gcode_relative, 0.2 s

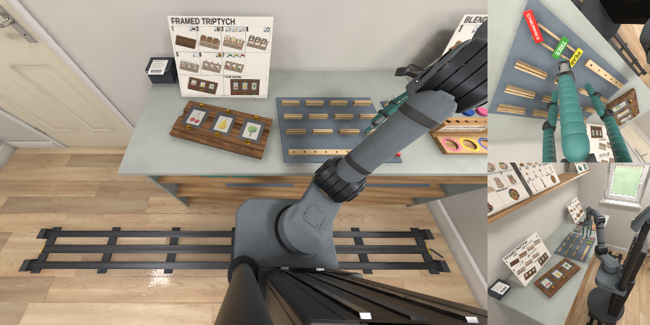R 404 -306 100, -4 20 -98, -98 18 8, 77. Base. Camera 4 171 564, 46 1 -89, 3 -100 0

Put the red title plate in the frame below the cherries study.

G91 G1 X-9.6 Y-41.2 Z-7.2 A0.0 B2.3 C-9.9 S76.9
